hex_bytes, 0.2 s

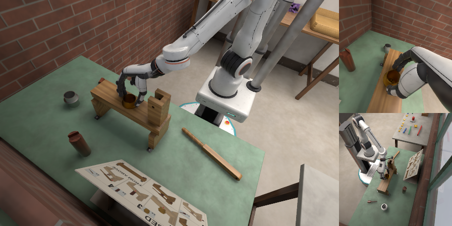R -113 565 487, -22 95 -23, -79 -3 62, 64, tips 22 24 177, 33 109 178, 9 109 178, -15 58 89, -31 56 80. Base. Camera 757, 9 80 59, 99 -11 0

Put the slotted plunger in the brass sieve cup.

8988127228098017E863B8007AE80080085B8008008527F680180381F80380380D800800800
